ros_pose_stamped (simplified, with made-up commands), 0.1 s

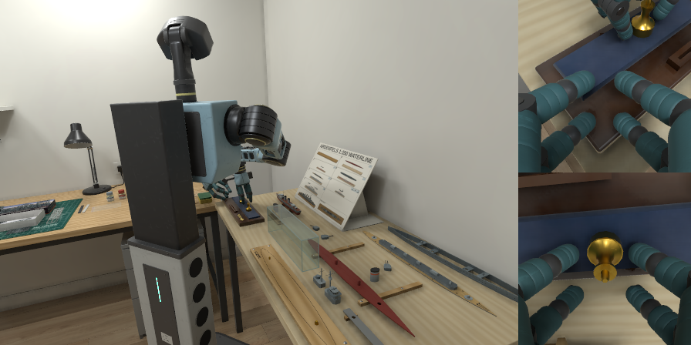R 458 79 43, 8 -9 -99, 72 70 0, 35, tips 18 -26 131, 19 25 131, -19 25 131, -19 -25 131. L 471 201 46, 13 -81 -57, -99 -15 0, 13, tips 19 15 131, 19 -15 131, -19 -15 131, -19 15 131. Base. Camera -670 -658 537, 83 48 -27, 49 -87 -6
right_pose: {position: {x: 0.4578, y: 0.0793, z: 0.0431}, orientation: {x: 0.387, y: 0.920, z: -0.025, w: 0.056}}
right_gripper: {position: 0.0348}
right_thumb: {thumb_x: 0.0184, thumb_y: -0.0259, thumb_z: 0.1306}
right_index: {index_x: 0.0186, index_y: 0.0251, index_z: 0.1310}
right_middle: {middle_x: -0.0186, middle_y: 0.0251, middle_z: 0.1307}
right_ring: {ring_x: -0.0186, ring_y: -0.0250, ring_z: 0.1306}
left_pose: {position: {x: 0.4711, y: 0.2008, z: 0.0455}, orientation: {x: 0.671, y: -0.577, z: 0.353, w: 0.303}}
left_gripper: {position: 0.0133}
left_thumb: {thumb_x: 0.0186, thumb_y: 0.0147, thumb_z: 0.1313}
left_index: {index_x: 0.0186, index_y: -0.0149, index_z: 0.1311}
left_middle: {middle_x: -0.0186, middle_y: -0.0149, middle_z: 0.1312}
left_ring: {ring_x: -0.0186, ring_y: 0.0151, ring_z: 0.1311}
base: {forward: 0.0000, left: 0.0000, turn_left: 0.000}

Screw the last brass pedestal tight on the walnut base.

right_pose: {position: {x: 0.4640, y: 0.0904, z: 0.0435}, orientation: {x: 0.058, y: 0.996, z: -0.006, w: 0.061}}
right_gripper: {position: 0.0349}
right_thumb: {thumb_x: 0.0184, thumb_y: -0.0258, thumb_z: 0.1304}
right_index: {index_x: 0.0186, index_y: 0.0249, index_z: 0.1310}
right_middle: {middle_x: -0.0186, middle_y: 0.0253, middle_z: 0.1305}
right_ring: {ring_x: -0.0186, ring_y: -0.0252, ring_z: 0.1304}
left_pose: {position: {x: 0.4706, y: 0.2009, z: 0.0413}, orientation: {x: 0.672, y: -0.578, z: 0.350, w: 0.303}}
left_gripper: {position: 0.0135}
left_thumb: {thumb_x: 0.0186, thumb_y: 0.0147, thumb_z: 0.1317}
left_index: {index_x: 0.0186, index_y: -0.0146, index_z: 0.1313}
left_middle: {middle_x: -0.0186, middle_y: -0.0146, middle_z: 0.1316}
left_ring: {ring_x: -0.0186, ring_y: 0.0135, ring_z: 0.1308}
